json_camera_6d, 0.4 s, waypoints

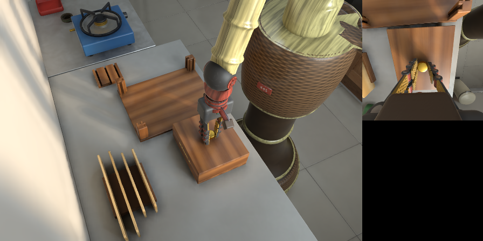R 96 45 970, 0 58 82, 92 -32 23, 28. Base. Camera 917, 0 -58 -82
{"arm": {"position": [0.096, 0.045, 0.970], "rotation": [-0.398, -0.749, 0.529, 0.917, -0.324, 0.232], "gripper": 0.028}, "base": [0.000, 0.000, 0.000]}

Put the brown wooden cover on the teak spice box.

{"arm": {"position": [0.096, 0.045, 0.971], "rotation": [-0.398, -0.746, 0.534, 0.917, -0.322, 0.234], "gripper": 0.042}, "base": [0.000, 0.000, 0.000]}
